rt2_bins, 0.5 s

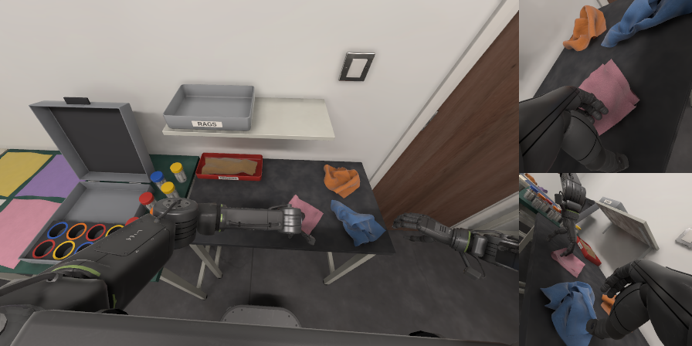R 398 -443 106, 28 41 -87, 48 72 50, 40, tips 13 13 105, 17 66 105, 3 66 105, -11 66 102, -23 68 92. L 425 -111 20, -12 7 -99, -87 48 14, 59, tips 12 -4 104, 17 -76 105, 3 -76 105, -10 -76 102, -23 -77 91. Base. Camera 129 1 709, 63 4 -78, 6 -100 0

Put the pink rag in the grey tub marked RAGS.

0 128 128 128 128 128 128 128 128 128 128 128 128 128 128 128 128 128 128 128 128 128 128 119 133 128 128 128 128 67 128 128 128 128 128 128 128 128 128 128 128 128 128 128 128 128 128 128
